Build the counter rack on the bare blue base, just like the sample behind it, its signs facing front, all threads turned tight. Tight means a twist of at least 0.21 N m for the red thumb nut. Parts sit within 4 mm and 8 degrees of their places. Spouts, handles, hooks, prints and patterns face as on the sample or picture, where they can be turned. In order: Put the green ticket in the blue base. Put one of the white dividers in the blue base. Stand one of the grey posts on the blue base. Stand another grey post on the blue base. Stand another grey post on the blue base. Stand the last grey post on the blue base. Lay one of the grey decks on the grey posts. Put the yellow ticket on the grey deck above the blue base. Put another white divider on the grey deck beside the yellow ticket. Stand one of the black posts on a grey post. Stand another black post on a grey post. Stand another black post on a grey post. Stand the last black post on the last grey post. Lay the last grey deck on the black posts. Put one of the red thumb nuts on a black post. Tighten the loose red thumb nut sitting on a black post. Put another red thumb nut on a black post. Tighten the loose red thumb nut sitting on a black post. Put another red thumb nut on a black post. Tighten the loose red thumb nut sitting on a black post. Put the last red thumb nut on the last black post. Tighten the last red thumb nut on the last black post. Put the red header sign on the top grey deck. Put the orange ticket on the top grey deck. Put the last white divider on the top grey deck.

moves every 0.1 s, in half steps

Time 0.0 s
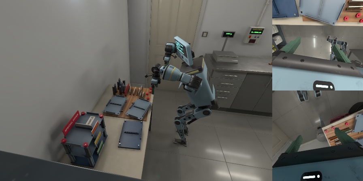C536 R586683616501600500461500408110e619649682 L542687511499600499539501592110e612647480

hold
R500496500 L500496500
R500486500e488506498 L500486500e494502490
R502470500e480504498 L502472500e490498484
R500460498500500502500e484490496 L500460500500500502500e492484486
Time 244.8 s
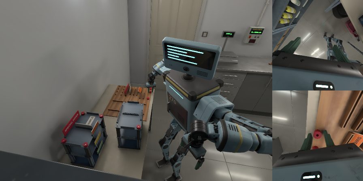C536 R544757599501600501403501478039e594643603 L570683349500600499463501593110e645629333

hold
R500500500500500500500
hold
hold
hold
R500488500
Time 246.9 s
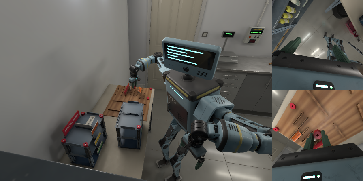C536 R494716561501600500437501422026e556649605 L570683349500600499463501593110e645630333

R456454391500460500500
R460454389500462500500
R462454389500462500500
R464456387500462500500
R466458385498462500500e393528426
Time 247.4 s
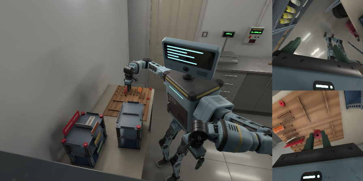C536 R483703531501600501470501405026e526661593 L570683349500600499463501593110e645630333

R468462385498460500500e399516416
R470464382500460502500e404510406
R472470380500462500500e414492401
R474468378498462500500e428460403
R476472378498460500500e440450401
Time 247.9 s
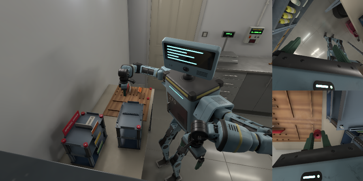C536 R475693498501600500507500400026e501659567 L570683349500600499462501593110e645630333

R478478378500460502500e450452397
R478480378500460502500e458460393
R482486376498460500500e466476387
R484490374498462500500e474488382
R486492374498462502500e484488380
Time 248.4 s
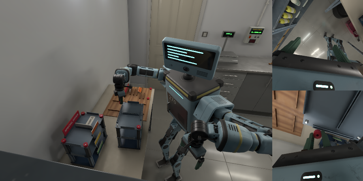C536 R470689467501600500540500409026e490650536 L570683349500600499463501593110e645629333

R488502374500462500500
R490502374498462500500
R490504376498464502500
R490508382498472502500
R492512390500480500500
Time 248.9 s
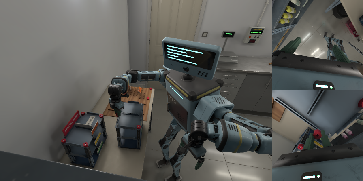C536 R467689430501600500571500429026e492648501 L570683349500600499463501593110e645629333

R493516412500488500500
R495520438498494502500
R495520466
R496518486
R498510496
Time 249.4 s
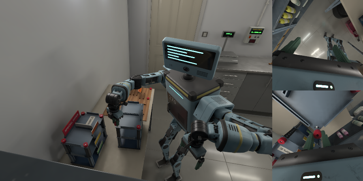C536 R466693415500600500575500434026e500649484 L570683349500600499463501593110e645629333

hold
R500502500
hold
hold
hold
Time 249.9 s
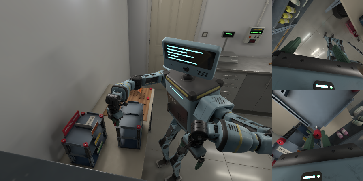C536 R466694415500600500575500434026e499649484 L570683349500600499463501593110e645629333

R502500502
R504500504
R504502506
R506502508
R506502510
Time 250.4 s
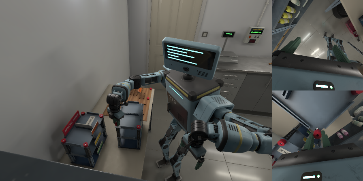C536 R467695416500600500575500434026e498649486 L570683349500600499463501593110e645630333

R506502508
R504504506
R502508502
R500510500
R500510500
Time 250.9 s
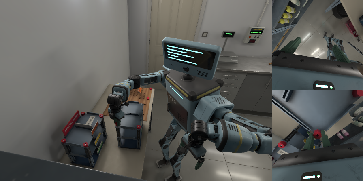C536 R468696417500600500575500434026e497650488 L570683349500600499463501593110e645630333

R500510500
R500512500
R500512500
R500510500
R500508500
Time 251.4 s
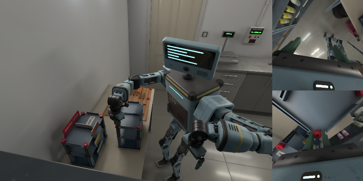C536 R468698417500600500575500434026e497652488 L570683349500600499463501593110e645629333

hold
hold
hold
R500508500500522500500
R500508500500550500500
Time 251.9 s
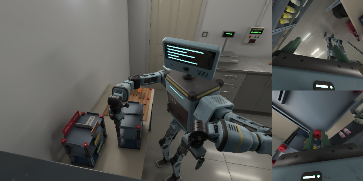C536 R468698417500600500570500429026e497652489 L570683349500600499463501593110e645629333

R500508500500578498500
R500508500500600498500
R500508500500612498500
R500508500500614498500
R502508500500612498500
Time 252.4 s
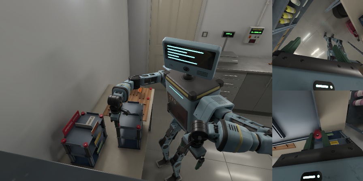C536 R467698418500600500477500403026e497652488 L570683349500600499463501593110e645629333

R502508500500612500500
R500508500500612500500
R500508500500612498500
R502508500500614498500
R502508500500614500500
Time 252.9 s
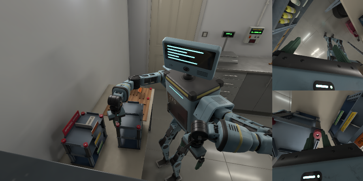C536 R468699418500600500404500472026e497652489 L570683349500600499463501593110e645629333

R500508500500612500500
R500508500500612498500
R502508500500612500500
R502508500500612500500
R500508500500614498500
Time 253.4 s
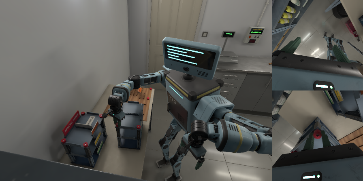C536 R468699418500600500428500569026e496652489 L570683349500600499463501593110e645629333

R500508500500614498500
R500508500500612500500
R500508500500612500500
R500508500500614498500
R500508500500614498500
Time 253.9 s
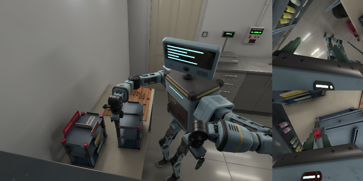C536 R468699418500600500525500597026e497652489 L570683349500600499463501593110e645629333

R500508500500612498500
R500508500500612498500
R500508500500614500500
R500508500500610500500
R500508500500586498500
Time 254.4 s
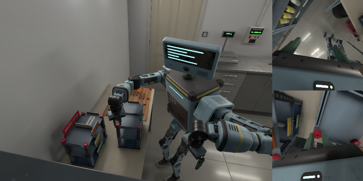C536 R468699417500600500595500530026e497652489 L570683349500600499463501593110e645629333

R498508500500560498500
R500508500500538500500
R500508500500520500510
R500508500500508500507
hold
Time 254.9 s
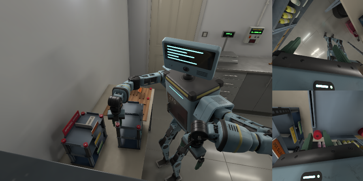C536 R468700417500600500600500506033e497653489 L570683349500600499462501593110e645630333

hold
R500496500
R500484500
R500472500500496500500
R500478500500478500500
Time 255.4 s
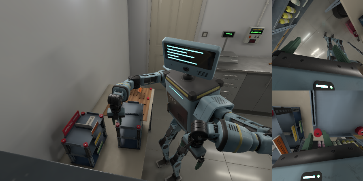C536 R468695417500600500600500509033e497651488 L570683349500600499463501593110e645629333

R500490500500454498500
R500498500500426498500
R500500500500404500506
R500502500500394502500
R500500500500392502500
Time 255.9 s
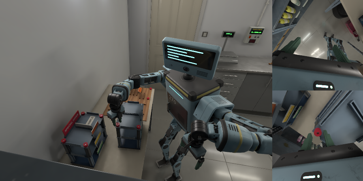C536 R468695417500600500562500578039e497650488 L570683349500600499463501593110e645629333

R500500500500392500500
R500500500500392500500
R500502500500392500500
R500500500500392500500
R500500500500392502500
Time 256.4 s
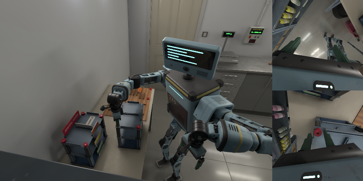C536 R468695417501600500466500594039e497650488 L570683349500600499463501593110e645629333

R500500500500392502500
R500502500500392500500
R500502500500392500500
R500500500500392500500
R500500500500392500500
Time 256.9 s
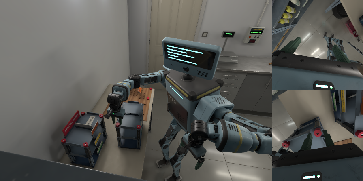C536 R468695417501600500402501520039e497650488 L570683349500600499463501593110e645629333

R500500500500392500500
R500500500500394500500
R500500500500394500500
R500502500500396500500
R500504500500414500500
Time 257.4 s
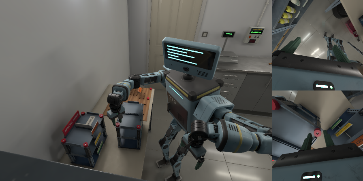C536 R468695417501600500429501429039e497650488 L570683349500600499463501593110e645629333

R500508500500438500500
R500514500500468500500
R500520500500490500500
R500516500
R500508500500500500461
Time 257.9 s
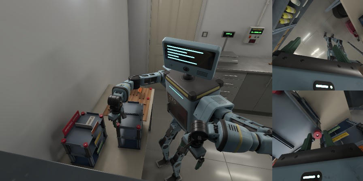C536 R468699417501600500446500416039e497652488 L570683349500600499463501593110e645630333

hold
hold
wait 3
R500504500
R500506500500504500500
R500508500500524500500
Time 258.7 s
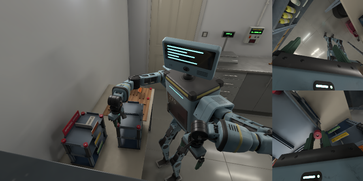C536 R468699417501600500446500416026e497652489 L570683349500600499463501593110e645629333

R500508500500546500500
R500508500500574500500
R500508500500598500500
R500508500500608500500
R500508500500608500500
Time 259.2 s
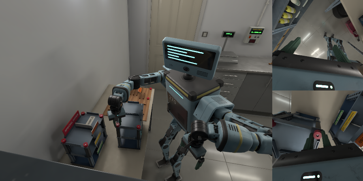C536 R468699417500600500403500474026e497652489 L570683349500600499463501593110e645629333

R500508502500608498500
R500508502500608498500
R500508500500610498500
R500508500500610498500
R500508500500608498500
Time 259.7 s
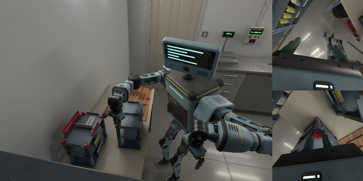C536 R468699417500600500421500561026e497652489 L570683349500600499463501593110e645629333

R500508500500608498500
R502508500500608500500
R502508500500608500500
R500508500500610498500
R500508500498610498500e498514500
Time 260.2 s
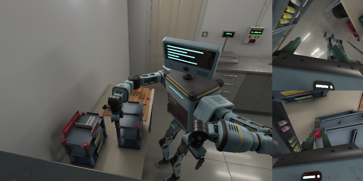C536 R468699418500600500509500600026e497652488 L570683349500600499463501593110e645629333

R500508500500608498500
R500508498500608498500
R502508498500608500500
R502508500498606500500
R500508500498584500500
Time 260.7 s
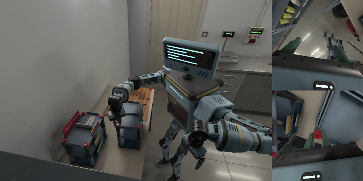C536 R468699418500600501589500545026e497653489 L570683349500600499463501593110e645629333

R500508498500558498500
R500508498500536500500
R500508500500520500510
R500508500500508500507
hold
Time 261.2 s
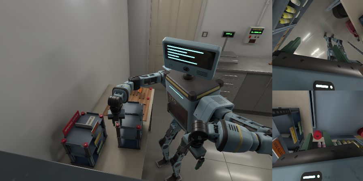C536 R468700418500600501600499506033e497654488 L570683349500600499462501593110e645630333

hold
R500496500
R500484500
R500470500500496500500
R500476500500478500500
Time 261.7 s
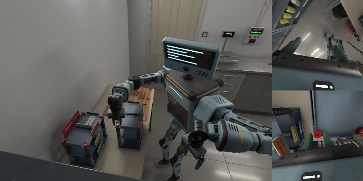C536 R468696418500600500600500507033e497652488 L570683349500600499463501593110e645629333

R500490500500454500500
R500498500500426500500
R500498500500404500506
R500500500500394500500
R500502500500392500500
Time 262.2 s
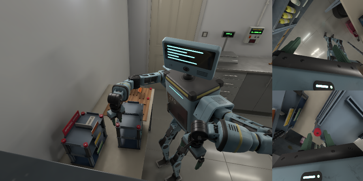C536 R468695418500600500570500571039e497651488 L570683349500600499463501593110e645629333

R500502500500392500500
R500500500500392500500
R500500500500392500500
R500502500500392500500
R500502500500392500500
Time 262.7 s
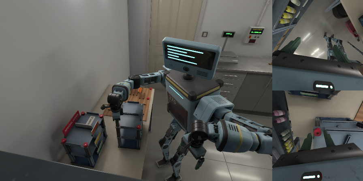C536 R468695418501600500476500597039e497651488 L570683349500600499463501593110e645629333

R500500500500392500500
R500500498500392500500
R500500498500394502500
R500500500500394502500
R500500502500392500500
